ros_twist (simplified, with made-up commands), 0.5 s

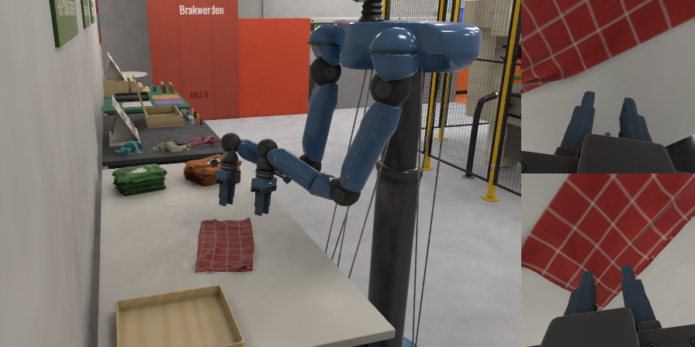R 461 -236 126, 13 9 -99, 78 60 16, 30. L 362 -107 126, 12 10 -99, -78 -60 -16, 30. Base. Camera 867 1436 800, -29 -90 -31, -95 31 0

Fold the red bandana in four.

right_twist: {linear: {x: 0.000, y: 0.000, z: 0.000}, angular: {x: 0.00, y: 0.00, z: 0.00}}
right_gripper: {position: 0.030}
left_twist: {linear: {x: 0.000, y: -0.001, z: -0.001}, angular: {x: 0.00, y: 0.00, z: 0.00}}
left_gripper: {position: 0.030}
cmd_vel: {linear: {x: -0.034, y: -0.123}, angular: {z: 0.183}}
